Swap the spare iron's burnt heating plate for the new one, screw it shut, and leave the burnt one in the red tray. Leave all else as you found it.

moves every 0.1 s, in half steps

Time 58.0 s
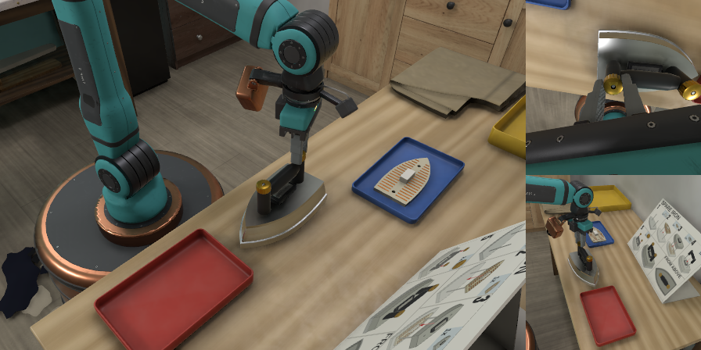C542 R516638417500600500466500406024

R500498500500408500500
R498498500500370500500
R498498500500350500500
R498498500500344500500
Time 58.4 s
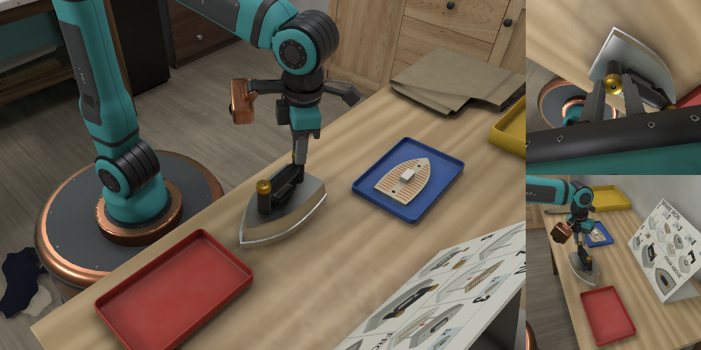C542 R516638417500600500510500400024

R500498500500342498500
R500498500500342498500
R500498500500342498500
R500498500500342500500
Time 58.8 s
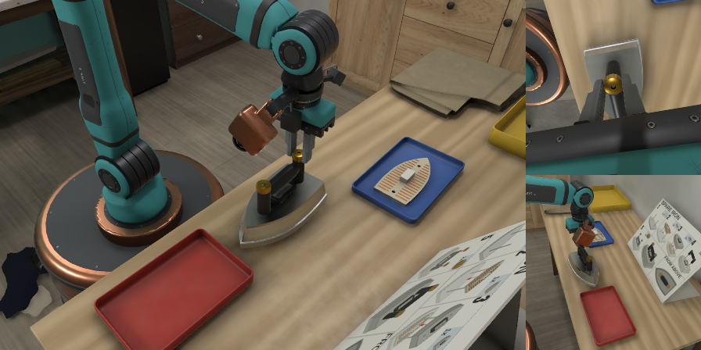C542 R516638417500600500580500440024

R500498500498342500500
R500498500498342500500
R500498500499340498500
R500498500500340498500
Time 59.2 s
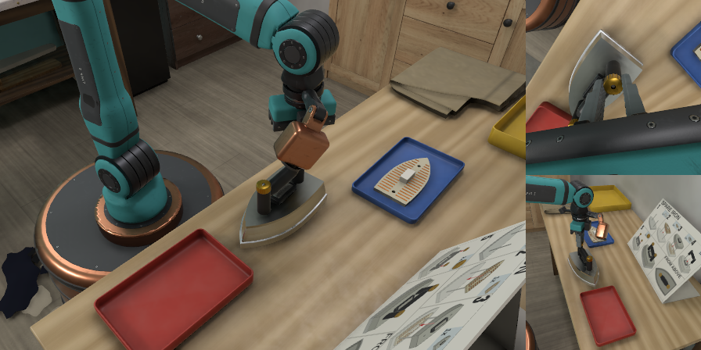C542 R516638417499600500598500519024

R500498500500340498500
R500498500500342498500
R500498500500342498500
R500498500500342498500
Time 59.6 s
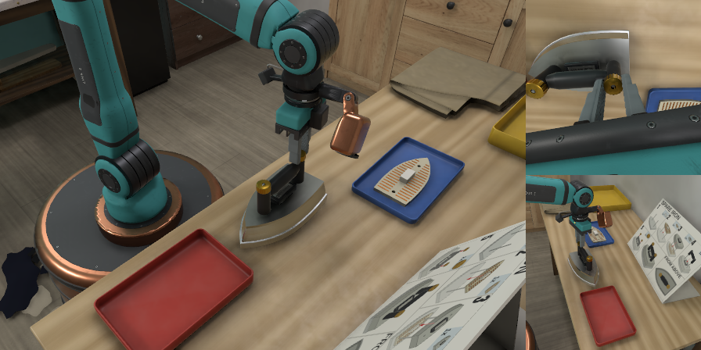C542 R516638417499600500542500591024

R500498500500342498500
R500498500500342498500
R500498500500342498500
R500498500500340500500
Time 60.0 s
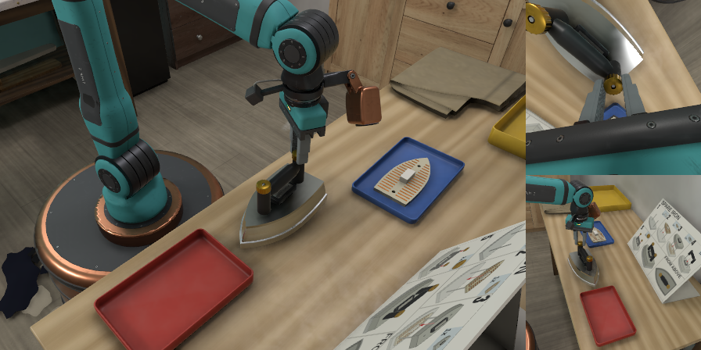C542 R516638417500600500461500592024

R500498500500340500500
R500498502500340500500
R500498502500342500500
R500498502500342500500
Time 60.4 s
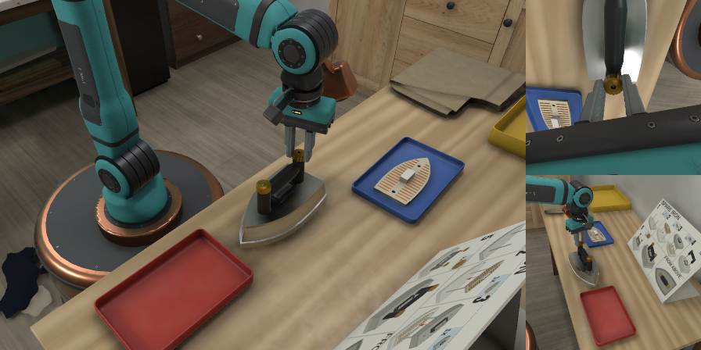C542 R516638417500600500409500541024

R500496502500342500500
R500496502500342500500
R500496502500350500500
R500498502500388500500
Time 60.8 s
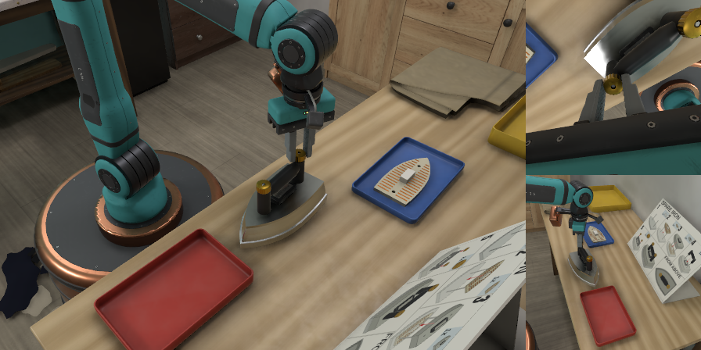C542 R516638417500600500413500451024

R500498502500432500511
hold
hold
R498496500
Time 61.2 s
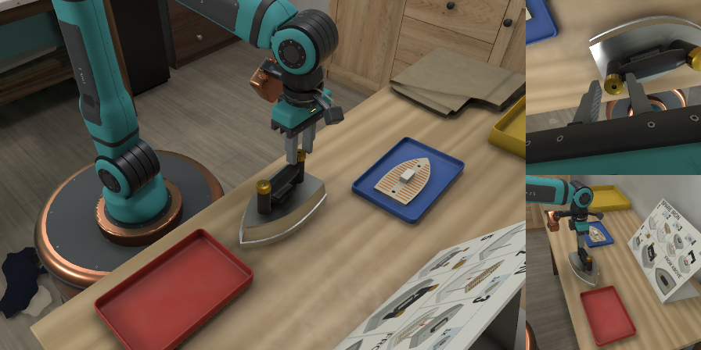C542 R517638418500600500430500428035

R498496500500508500500
R498498500500548500500
R498498501500592500500
R498498501500630500500
